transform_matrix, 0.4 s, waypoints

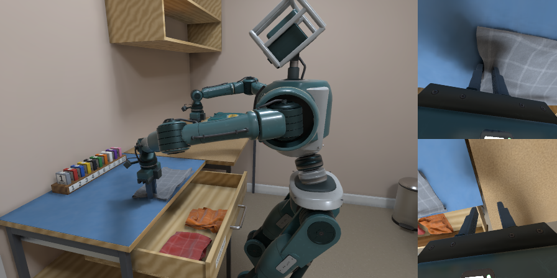R 509 -360 948, 1 0 -100, -1 -100 0, 43. L 546 121 813, 0 -6 -100, 0 -100 6, 21. Base. Camera 56 956 1303, 27 -92 -27, -96 -28 -2
right matrix: 1.000 -0.013 0.006 0.509 -0.013 -1.000 0.003 -0.360 0.006 -0.003 -1.000 0.948; gripper: 0.043
left matrix: 1.000 -0.002 0.001 0.546 -0.002 -0.998 -0.055 0.121 0.001 0.055 -0.998 0.813; gripper: 0.021
base: 0.000 0.000 0.000

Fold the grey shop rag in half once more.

right matrix: 1.000 -0.013 0.005 0.509 -0.013 -1.000 0.003 -0.360 0.005 -0.003 -1.000 0.948
left matrix: 1.000 0.003 -0.003 0.546 0.003 -0.997 -0.081 0.117 -0.003 0.081 -0.997 0.809; gripper: 0.014
